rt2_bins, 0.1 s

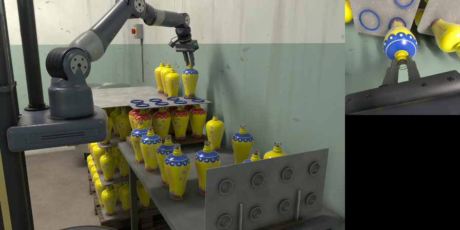R 672 369 402, 31 18 -93, -51 86 0, 20. Base. Camera 25 -1059 504, 35 91 -23, 93 -36 -1

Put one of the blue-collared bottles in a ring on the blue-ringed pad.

0 128 128 128 128 128 128 255 128 128 128
